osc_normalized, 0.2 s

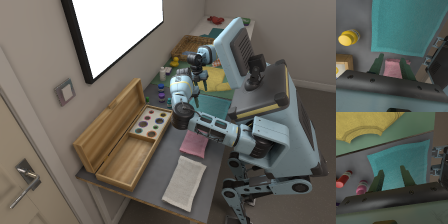R 441 -235 85, -30 1 -96, -96 0 30, 45. L 447 -47 85, -29 0 -96, -96 -1 29, 45. Base. Camera 204 958 899, 28 -71 -64, -93 -36 -2

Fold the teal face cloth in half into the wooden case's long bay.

[0.000, 0.000, 0.000, 0.000, 0.000, 0.000, 0.18, 0.000, 0.000, 0.000, 0.000, 0.000, 0.000, 0.18, 0.000, -0.005, -0.001]
